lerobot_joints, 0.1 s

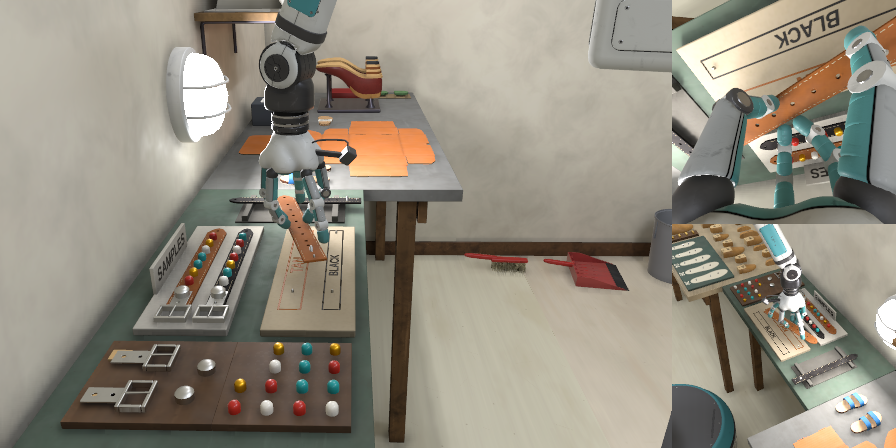R joints -4 62 93 0 24 -37, 594 39 67, 0 0 -100, 75 66 0, 25, tips 0 -22 147, 90 -29 145, 11 16 147, -11 16 147, -90 -29 145. Torso joints 867. Base. Camera 134 798 437, 41 -82 -40, -90 -44 -1
{"j1.pos": -4.2, "j2.pos": 62.4, "j3.pos": 93.3, "j4.pos": -0.4, "j5.pos": 24.0, "j6.pos": -36.9, "grip.pos": 16, "thumb_x.pos": 0.0, "thumb_y.pos": -22.0, "thumb_z.pos": 146.9, "index_x.pos": 89.6, "index_y.pos": -29.0, "index_z.pos": 144.7, "middle_x.pos": 10.6, "middle_y.pos": 16.4, "middle_z.pos": 146.7, "ring_x.pos": -10.7, "ring_y.pos": 16.3, "ring_z.pos": 146.7, "little_x.pos": -89.8, "little_y.pos": -29.3, "little_z.pos": 145.3, "t1.pos": 866.9, "forward.pos": 0.0, "left.pos": 0.0, "turn_left.pos": 0.0}

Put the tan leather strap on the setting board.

{"j1.pos": -6.1, "j2.pos": 61.6, "j3.pos": 95.2, "j4.pos": 0.6, "j5.pos": 23.1, "j6.pos": -26.9, "grip.pos": 6, "thumb_x.pos": 0.0, "thumb_y.pos": -7.1, "thumb_z.pos": 139.2, "index_x.pos": 89.5, "index_y.pos": -29.0, "index_z.pos": 144.8, "middle_x.pos": 3.8, "middle_y.pos": 5.5, "middle_z.pos": 139.8, "ring_x.pos": -4.2, "ring_y.pos": 5.4, "ring_z.pos": 140.0, "little_x.pos": -90.4, "little_y.pos": -29.5, "little_z.pos": 144.1, "t1.pos": 866.9, "forward.pos": -0.1, "left.pos": -0.2, "turn_left.pos": 0.0}
